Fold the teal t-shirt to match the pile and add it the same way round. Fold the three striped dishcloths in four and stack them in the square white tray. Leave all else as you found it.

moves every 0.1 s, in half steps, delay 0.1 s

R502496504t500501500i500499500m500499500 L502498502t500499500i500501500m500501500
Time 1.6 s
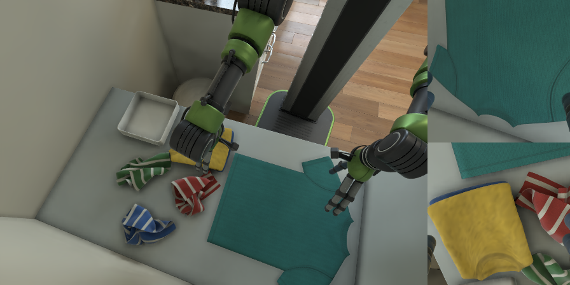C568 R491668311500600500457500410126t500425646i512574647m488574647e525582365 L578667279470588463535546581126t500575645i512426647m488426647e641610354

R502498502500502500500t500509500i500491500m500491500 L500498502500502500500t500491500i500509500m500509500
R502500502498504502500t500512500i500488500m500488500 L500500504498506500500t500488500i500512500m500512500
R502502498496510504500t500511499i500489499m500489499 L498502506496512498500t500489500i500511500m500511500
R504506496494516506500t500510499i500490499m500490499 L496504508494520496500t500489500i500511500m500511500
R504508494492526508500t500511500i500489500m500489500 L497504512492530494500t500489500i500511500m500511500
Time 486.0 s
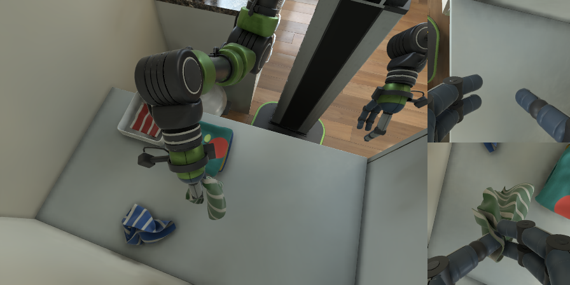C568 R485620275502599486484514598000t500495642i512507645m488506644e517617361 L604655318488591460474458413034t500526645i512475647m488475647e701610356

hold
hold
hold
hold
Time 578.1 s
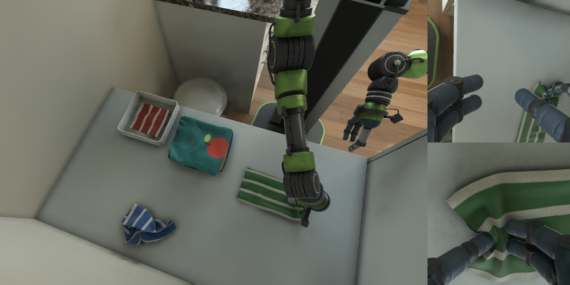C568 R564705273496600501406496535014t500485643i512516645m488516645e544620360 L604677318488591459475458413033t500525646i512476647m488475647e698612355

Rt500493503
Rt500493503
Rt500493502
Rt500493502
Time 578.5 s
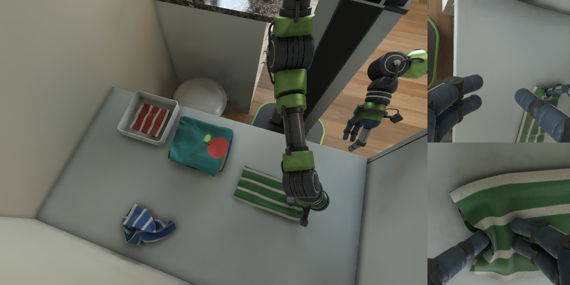C568 R563705273495600501406495535022t500481645i512521647m488521647e544620361 L604677318488591459475458413033t500525646i512476647m488475647e698612356

Ri500500499
Rt500493502i500499499
hold
Rt500496502m500499500
R498508506t500505499i500495499m500494498
R496508506502500502500t500513495i500489497m500487496
R494508506502500504500t500523489i500482493m500481492
R492504506t500524487i500480491m500480491
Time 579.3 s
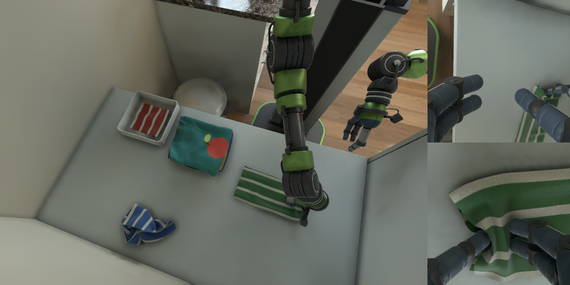C568 R563705274495600501406495535013t500485643i512516645m488515645e544620361 L604677318488591459475458413033t500525646i512476647m488475647e698612356

R492500504500500504500t500517491i500485494m500485494
hold
R494500504502500504500t500516492m500485494
R494502504502500504500t500517491i500486494
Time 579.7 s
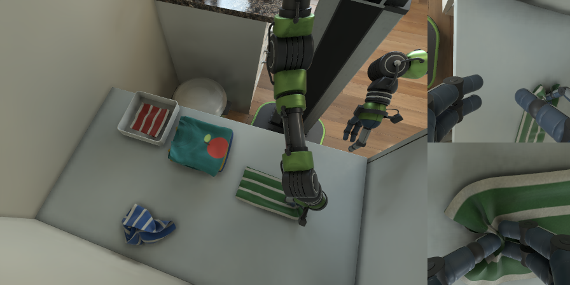C568 R561706274493600502407493535000t500493640i512508643m488508643e544621361 L604677318488591459475458413033t500525646i512476647m488475647e698612355

R492502504502500506500t500518491m500485494
R492502506502500508500m500485493
Rt500518490i500485493m500484493
Rt500518490
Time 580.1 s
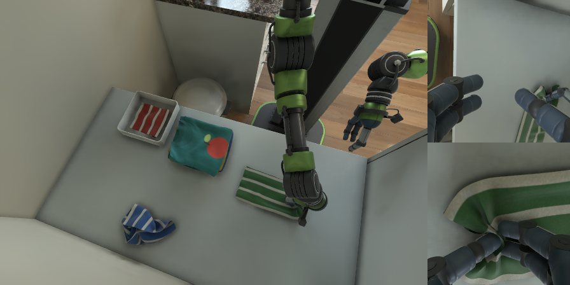C568 R561706274491600503407490535000t500494641i512508643m488508643e545620360 L604677318488591459475458413033t500525646i512476647m488475647e698612355

R496502504
hold
Rt500519490
hold
hold
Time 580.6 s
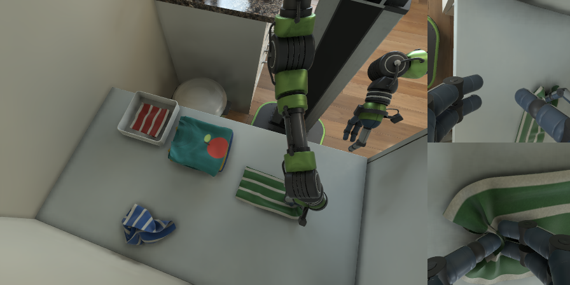C568 R560706274489599504407488535000t500494641i512508643m488508644e545620360 L604677318488591459475458413033t500525646i512476647m488475647e698612355

R496496504500500498500t500519489i500484493m500483492
R496488504498500496500
R492476506498500492500
R490464507495500490500
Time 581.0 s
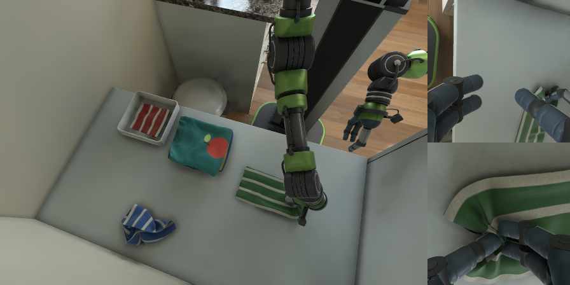C568 R560705275490599504407489535000t500494641i512508644m488508644e544620361 L604677318488591459475458413033t500525646i512476647m488475647e698612356

R486458507495500488500i500484492
R482458507495500486500
R479462509495500486500
R477464509493500484500
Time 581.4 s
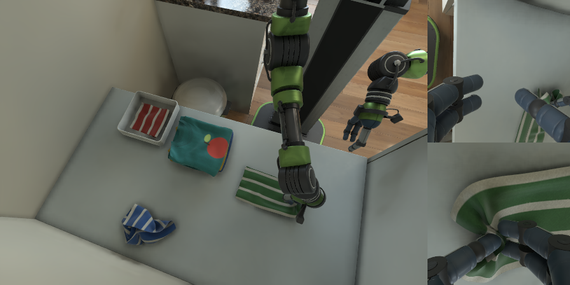C568 R558700275495600502406495535000t500494641i512508644m488508644e543622365 L604677318488591459475458413033t500525646i512476647m488475647e698612355

R473468512493500484500
R469470512493500484500
R465474514495502484500
R461478516495502484500
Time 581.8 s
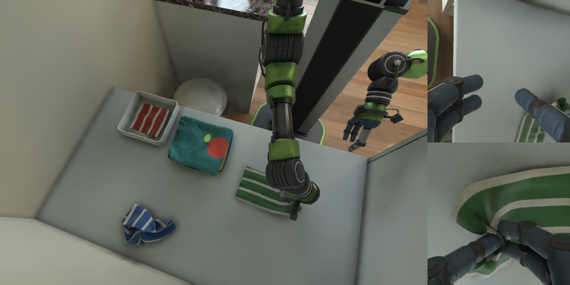C568 R555695276504600498406504535000t500494641i512508644m488508644e540624369 L604677318488591459475458413033t500525646i512476647m488475647e698612355

R457480517495502484500
R455482517495502486500
R461488516495502488500
R469490514495500490500
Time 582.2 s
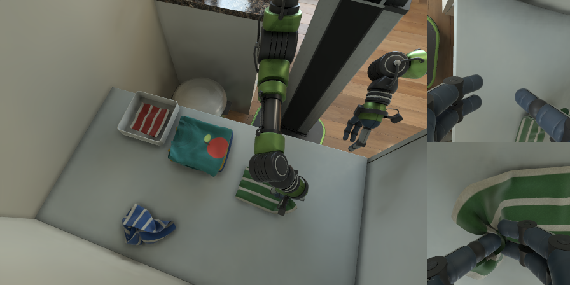C568 R549691279512599495408513536000t500494641i512508644m488508644e538625372 L604677318488591459475458413033t500525646i512476647m488475647e698612355

hold
hold
hold
hold
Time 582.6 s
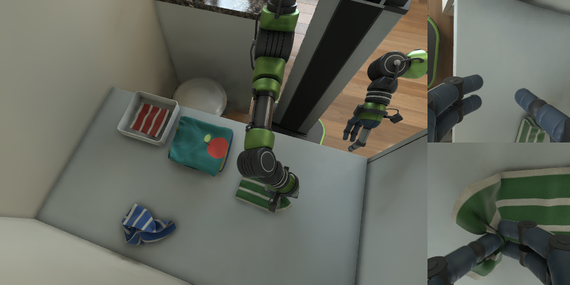C568 R545690280516598493408517536000t500494641i512508644m488508644e536626374 L604677318488591459474458413033t500525646i512476647m488475647e698612355

R494500504500500498500
R490500509498500494500
R481502513497500490500
R475504517495500486500
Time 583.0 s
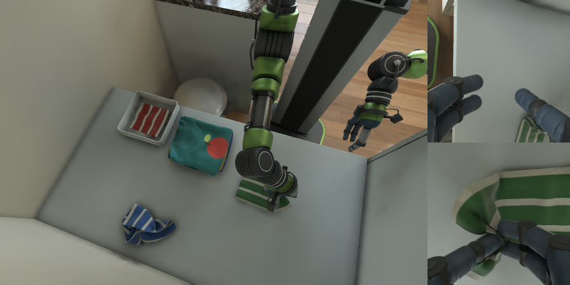C568 R544690280518598493408519535000t500494641i512507644m488507644e536626374 L604677318488591459475458413033t500525646i512476647m488475647e698612355

R467506520493500484500
R467508520493500482500
R465510520493500482500
R467510518493500482500
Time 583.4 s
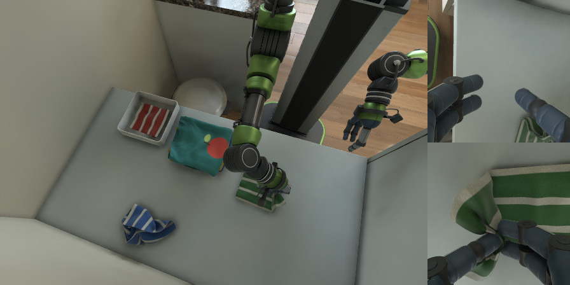C568 R540691283526596490410528535000t500494641i512507644m488507644e534626376 L604677318488591459474458413033t500525646i512476647m488475647e698612355

R467512518493500482500
R467514516493500482500
R467518514493500482500
R469522514493500482500
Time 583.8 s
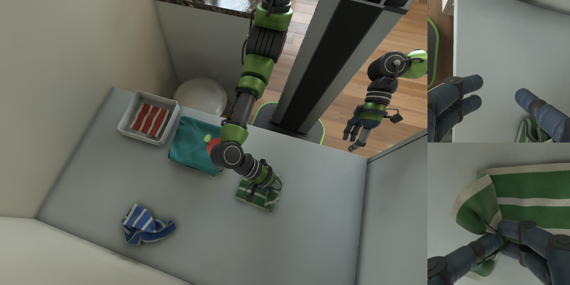C568 R535693285535593486413537533000t500494641i512507644m488507644e532626376 L604677318488591459475458413033t500525646i512476647m488475647e698612355

R471528514493500482500
R471530514493500484500
R475526509493500486500
R480520507495500490500
